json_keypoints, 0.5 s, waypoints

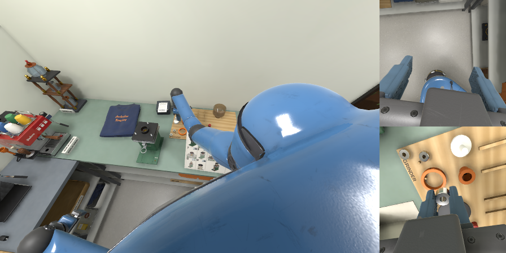R 613 -356 949, -4 1 -100, 63 -77 -4, 23. L 376 387 991, 29 18 -94, 50 -86 -1, 94. Base. Head -38 55. Camera 87 -44 1701, 45 -35 -82, -62 -79 0
{"right": {"points": [618.3, -357.9, 1068.7, 599.6, -339.7, 949.7, 626.6, -372.7, 948.0]}, "left": {"points": [340.7, 365.3, 1104.0, 404.3, 337.2, 990.8, 347.1, 435.8, 991.6]}, "base": [0.0, 0.0, 0.000], "head": [-0.663, 0.960]}

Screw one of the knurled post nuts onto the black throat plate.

{"right": {"points": [642.9, -193.0, 1163.7, 627.9, -186.9, 1043.6, 659.1, -200.2, 1043.8]}, "left": {"points": [340.4, 365.2, 1104.1, 404.1, 337.1, 991.0, 346.9, 435.7, 991.7]}, "base": [0.1, 0.0, 0.000]}
